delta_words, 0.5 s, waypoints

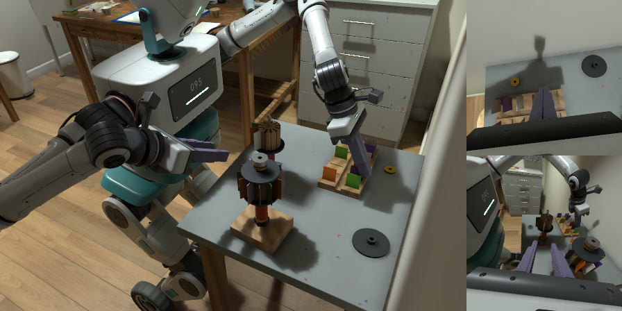R -71 468 620, 60 54 59, 70 0 -71, 36. L 287 596 679, 36 91 -21, -51 0 -86, 0. Base. Camera 652, -4 61 79, 100 7 0

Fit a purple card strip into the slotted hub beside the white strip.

L left 16 up 62 near 3 cw 5 B500500500
